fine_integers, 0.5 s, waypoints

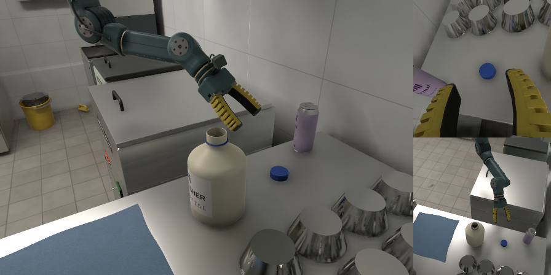R 379 249 137, 68 39 -63, 39 -91 -14, 62. Base. Camera 903 -94 439, -79 36 -49, 43 90 -3
37900,24875,13735,-25569,-4426,-11694,6248,0,0,0

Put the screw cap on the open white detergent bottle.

37944,24888,8552,-25579,-4434,-11687,6187,1,-20,0
